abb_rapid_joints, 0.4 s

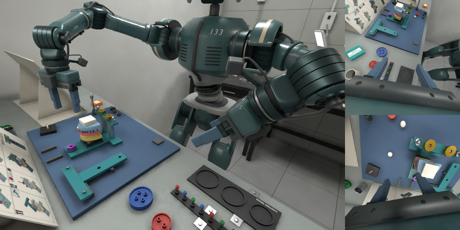R joints 113 38 -122 82 -70 75 17, 539 -248 997, 1 0 -100, -33 94 0, 68. L joints 70 66 -63 101 121 -75 120, 449 216 1042, 0 -70 -71, -100 0 0, 76. Torso joints 408. Base. Camera 759 342 1249, -72 -52 -46, -60 80 3
T_ROB_R: MoveAbsJ [112.7,37.8,-122.3,81.7,-69.7,75.2,17.0], vmax, fine, tool0;
T_ROB_R: g_MoveTo 68.3;
T_ROB_L: MoveAbsJ [69.9,65.9,-63.3,100.6,121.5,-75.2,120.2], vmax, fine, tool0;
T_ROB_L: g_MoveTo 76.2;
Set_torso [408.0];
Set_base [0.0,0.0,0.0];

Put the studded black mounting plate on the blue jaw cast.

T_ROB_R: MoveAbsJ [102.0,42.7,-118.8,64.6,-72.8,75.8,-42.3], vmax, fine, tool0;
Set_base [-0.1,-0.2,0.0];
